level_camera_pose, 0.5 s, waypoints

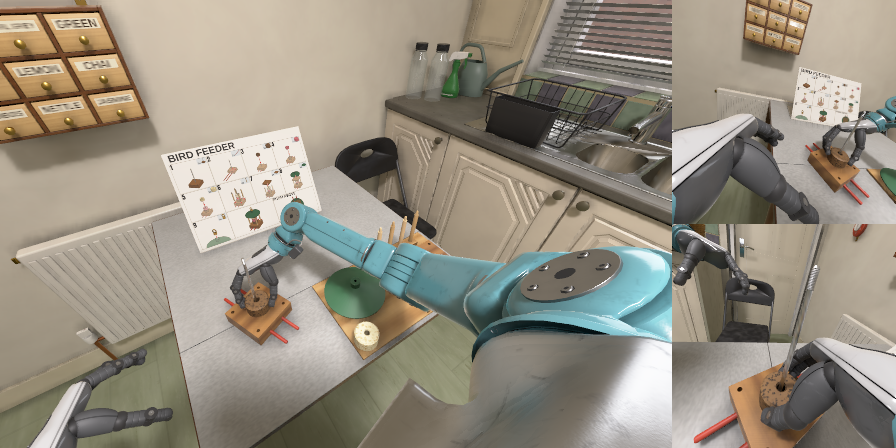R -187 557 371, -1 88 -48, -100 -1 0, 49, tips 15 13 124, 21 77 126, 4 78 126. L -294 473 165, 58 57 58, 71 0 -71, 96, tips 15 12 123, 21 -106 124, 4 -106 125. Base. Head -45 41. Camera 1368, 0 65 76, 100 0 0
R453639343499588452400499500049t500500500i500500500m500500500 L427618291558557558571500429096t500500500i500500500m500500500 B500500500 E500500

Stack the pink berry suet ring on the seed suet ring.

R453639343499588452400499500065t501494500i500509500m500509500
